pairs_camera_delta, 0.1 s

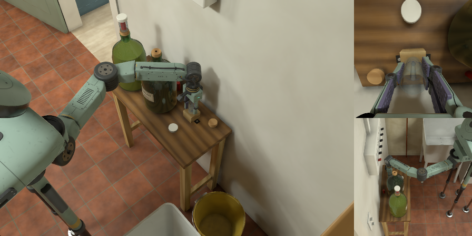R 72 -50 1614, 1 58 82, -59 -66 47, 38. Base. Camera 1365, -1 -58 -82

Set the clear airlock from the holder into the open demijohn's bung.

position x=+0 y=-12 z=-17 grip=-38 | base forward=+0 left=+0 turn_left=+0.0
